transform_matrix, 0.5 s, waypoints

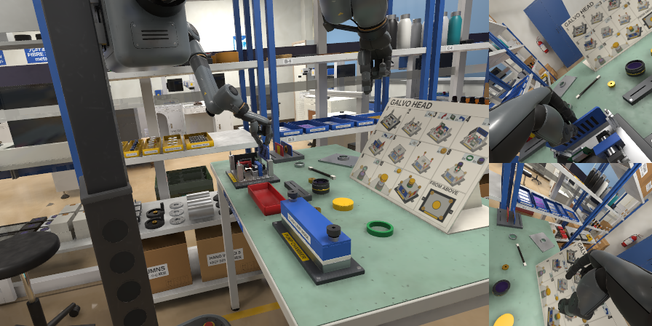R 537 -299 321, -1 0 -100, 90 43 -1, 23, tips 17 19 124, 26 73 125, 6 44 75, -13 40 67. L 448 104 125, 5 -5 -100, -96 27 -6, 0, tips 16 -39 123, 24 -53 125, 6 -54 124, -14 -43 56. Base. Camera -133 -853 377, 44 85 -28, 87 -48 -8
right matrix: -0.429 0.903 -0.010 0.537 0.903 0.429 -0.005 -0.299 0.000 -0.011 -1.000 0.321; gripper: 0.023; thumb: 0.017 0.019 0.124; index: 0.026 0.073 0.125; middle: 0.006 0.044 0.075; ring: -0.013 0.040 0.067
left matrix: -0.267 -0.963 0.046 0.448 -0.963 0.265 -0.046 0.104 0.032 -0.057 -0.998 0.125; gripper: 0.000; thumb: 0.016 -0.039 0.123; index: 0.024 -0.053 0.125; middle: 0.006 -0.054 0.124; ring: -0.014 -0.043 0.056
base: 0.000 0.000 0.000

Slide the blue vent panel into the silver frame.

right matrix: -0.433 0.901 -0.003 0.537 0.901 0.433 -0.006 -0.299 -0.004 -0.006 -1.000 0.321; middle: 0.006 0.043 0.074
left matrix: -0.277 -0.960 0.040 0.448 -0.961 0.275 -0.040 0.103 0.027 -0.049 -0.998 0.122; thumb: 0.021 -0.067 0.109; index: 0.023 -0.036 0.117; middle: 0.006 -0.042 0.117; ring: -0.013 -0.043 0.056
